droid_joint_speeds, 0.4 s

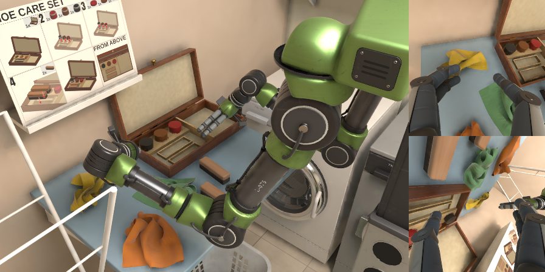R joints -11 4 118 7 -87 -88, 544 -15 1039, 26 80 -54, -50 59 63, 126, tips 0 -75 146, 12 74 146, -12 74 147. L joints 23 16 100 64 -105 54, 640 278 1053, 69 -28 -67, -35 -94 3, 59, tips 0 39 146, 12 -38 146, -12 -37 146. Torso joints 689. Base. Camera -179 808 1815, 53 -61 -59, -75 -66 -1

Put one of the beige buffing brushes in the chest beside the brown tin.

[-0.16, -0.01, -0.02, -0.21, 0.09, -0.55, 0.00, 0.000, 0.000, 0.000, 0.000, 0.000, 0.000, 0.000, 0.000, 0.000, 0.00, 0.00, 0.00, 0.00, 0.00, 0.00, 0.53, 0.000, 0.000, 0.000, 0.000, 0.000, 0.000, 0.000, 0.000, 0.000, 0.000, 0.000, 0.000, 0.000]
